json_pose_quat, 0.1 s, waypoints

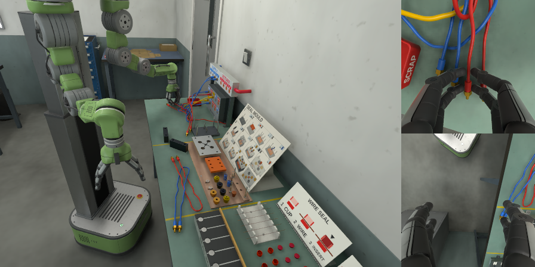R 406 -419 187, 0 0 -100, 82 57 0, 126, tips 18 -74 147, 18 74 147, -18 74 147, -18 -74 147. L 245 583 27, 12 -9 -99, -65 -76 -1, 7, tips 19 11 146, 18 -11 147, -18 -14 147, -18 13 147. Base. Camera 787 -938 756, -17 83 -52, 97 24 6
{"right": {"position": [0.406, -0.419, 0.187], "rotation": [0.000, 0.463, 0.886, -0.001], "gripper": 0.126, "thumb": [0.018, -0.074, 0.147], "index": [0.018, 0.074, 0.147], "middle": [-0.018, 0.074, 0.147], "ring": [-0.018, -0.074, 0.147]}, "left": {"position": [0.245, 0.583, 0.027], "rotation": [0.024, 0.936, -0.343, 0.073], "gripper": 0.007, "thumb": [0.019, 0.011, 0.146], "index": [0.018, -0.011, 0.147], "middle": [-0.018, -0.014, 0.147], "ring": [-0.018, 0.013, 0.147]}, "base": [0.000, 0.000, 0.000]}

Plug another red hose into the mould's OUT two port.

{"right": {"position": [0.406, -0.420, 0.186]}, "left": {"position": [0.245, 0.583, 0.043], "rotation": [0.025, 0.936, -0.343, 0.074], "gripper": 0.000, "thumb": [0.019, 0.005, 0.147], "index": [0.018, -0.004, 0.147], "middle": [-0.018, -0.013, 0.147], "ring": [-0.018, 0.014, 0.147]}}
